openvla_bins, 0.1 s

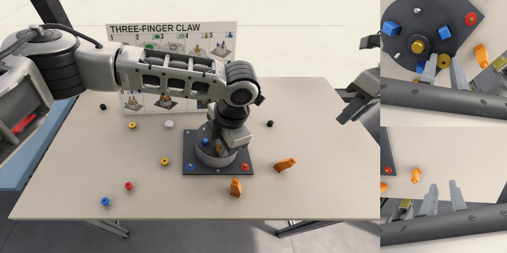R 366 -23 398, 0 62 79, 96 -23 18, 22. L 82 57 460, -1 62 78, 36 73 -58, 24. Base. Head 0 52. Camera 492, 0 -62 -78

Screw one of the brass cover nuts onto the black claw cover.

128 128 128 128 128 128 51 128 128 128 127 154 161 0 128 128 128 128 128
